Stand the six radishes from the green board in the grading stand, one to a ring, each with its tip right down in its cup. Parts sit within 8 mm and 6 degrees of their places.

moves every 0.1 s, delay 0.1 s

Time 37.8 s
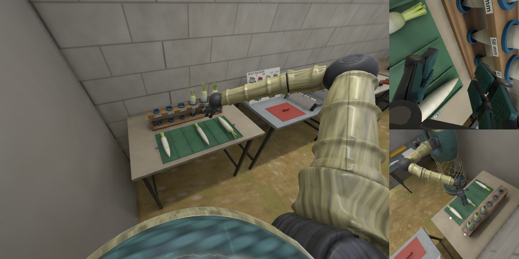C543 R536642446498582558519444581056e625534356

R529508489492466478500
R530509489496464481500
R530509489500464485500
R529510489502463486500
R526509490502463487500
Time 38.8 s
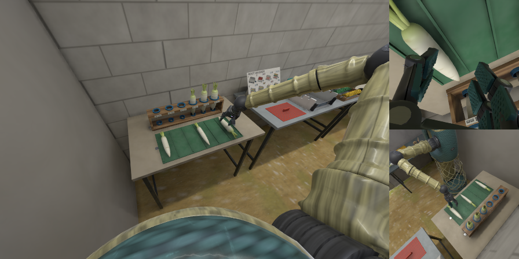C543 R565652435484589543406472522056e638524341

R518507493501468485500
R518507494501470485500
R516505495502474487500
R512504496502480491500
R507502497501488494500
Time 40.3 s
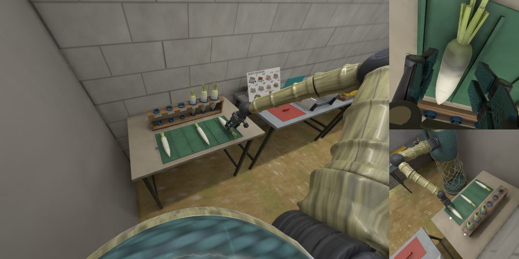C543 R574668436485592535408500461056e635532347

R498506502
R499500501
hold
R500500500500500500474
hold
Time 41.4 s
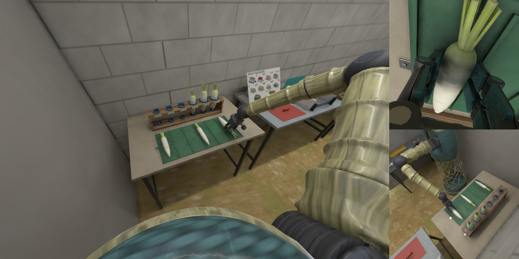C543 R573671437485592535408500461042e634533348

R500472500501506503500
R498461500502513506500
R492458502502520510500
R485461505502526513500
R478464507501529515500
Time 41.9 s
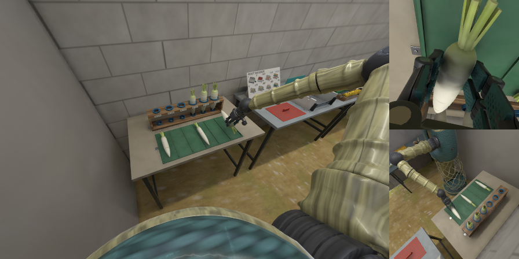C543 R571654438484590541402489484042e638525341

R473465508501530516500
R469466509501531517500
R465466511501531518500
R462467512500530520500
R459468513499529521500e493504508
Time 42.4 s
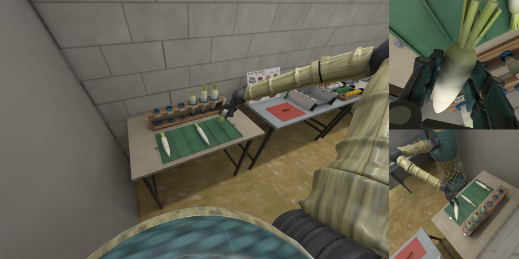C543 R555635443484584552417460539042e633520342

R457468514499529523500
R457470513499528524500
R455470514500527525500
R455471514500525526500
R455472514500524527500
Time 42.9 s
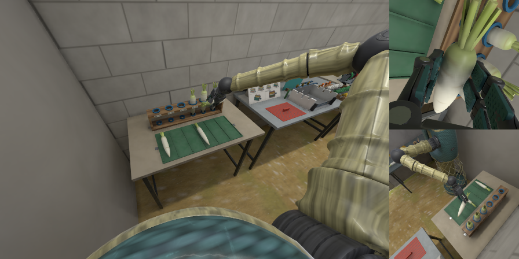C543 R531618451478577560473436572042e626522349

R455473515500524528500
R455474516501524529500
R456475515501523529500e489524518
R457477515501523530500
R459480516502522531500
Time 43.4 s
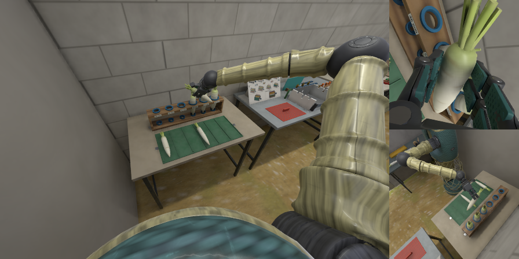C543 R506604460470563572541441569042e619532359

R461483516502521531500
R464485516501520531500
R468489515500518530500
R472493515499516528500
R478498513499513523500
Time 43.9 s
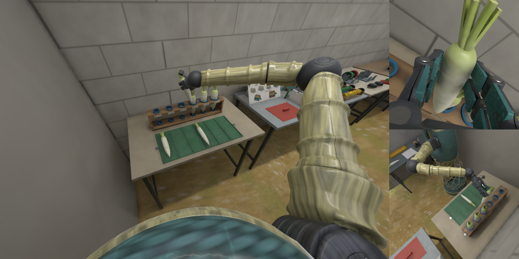C543 R486596469469546583588480544042e608548369

R483501511500509517500
R490502506501505509500
hold
hold
hold
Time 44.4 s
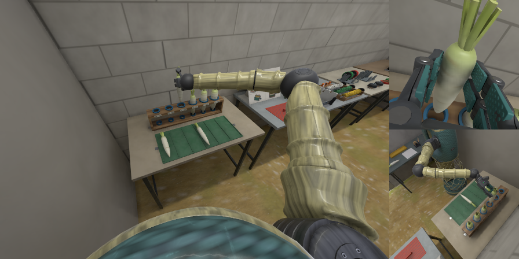C543 R479597473470539587594499533042e604554372

R500509500
R501520500500499501500
R501532500
R501539500500500500500
R500544500e497526504
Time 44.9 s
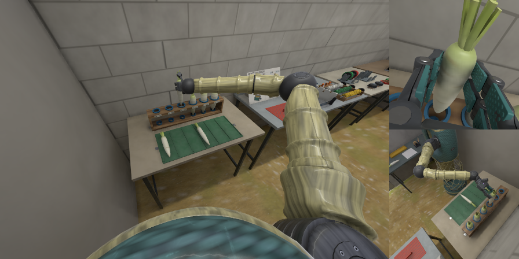C543 R480607473469539587594500534042e604560373

R499545499e496528504
R500541499e497527503
R500536499e497521502
R500527499e496515502
R500520499e499512501
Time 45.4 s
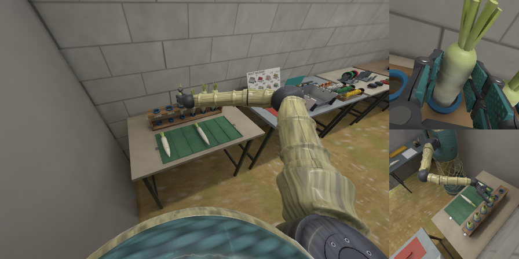C543 R480629473469540587594500534042e602573374

R500510500
R500508499
hold
hold
R500500500500500500518
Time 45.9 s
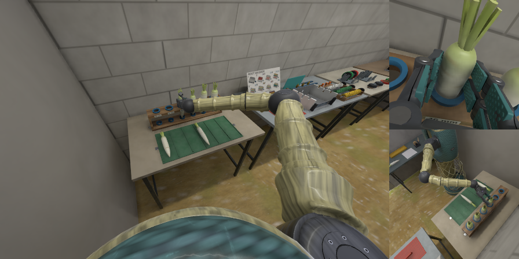C543 R480635473469539587594500534042e601576375

hold
hold
hold
hold
hold
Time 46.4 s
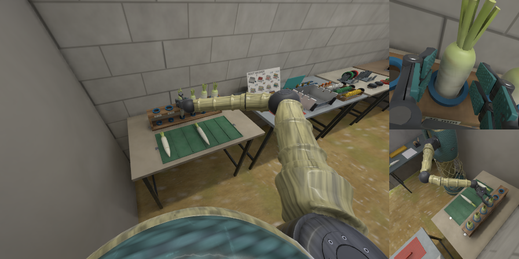C543 R480635473469540587594500534060e601576375

R503495492
R506489483499500500500
R509484474495500498500
R509484468491500496500
R501491464486500494500
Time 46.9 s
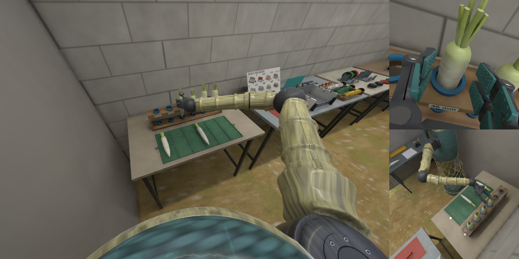C543 R483630464470544585594500533060e607568372

R491502460481499493491
R481513457478499491500
R475520455477499490500e471482509
R470526454476499490500e465490511
R467530454475499491500
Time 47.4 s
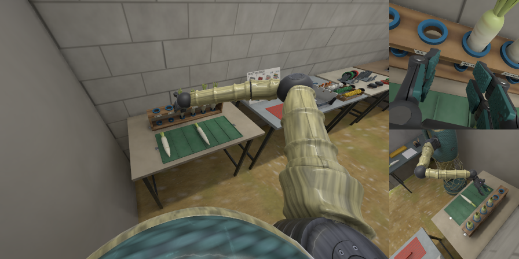C543 R476635442478575562594498535051e597557375

R465533455475499491500
R465533456475499491500
R467531460477499491500
R469529464479498492500e455518509
R473525470483499494500e465519506
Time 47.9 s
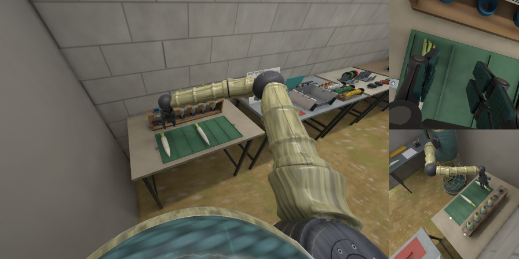C543 R458651419492597524593498537051e572561381

R480519477488499496500e473517504
R489510487493499498500e485510502
hold
hold
hold
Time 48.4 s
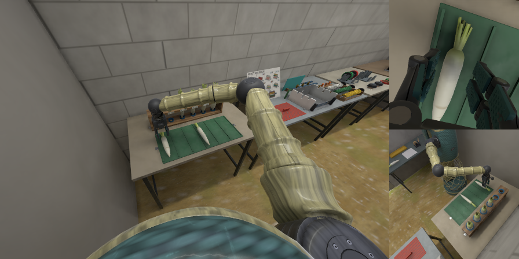C543 R450658411497600508592500539051e565566382

R500509501
R499518501
R499526502
R499529503
R499523502
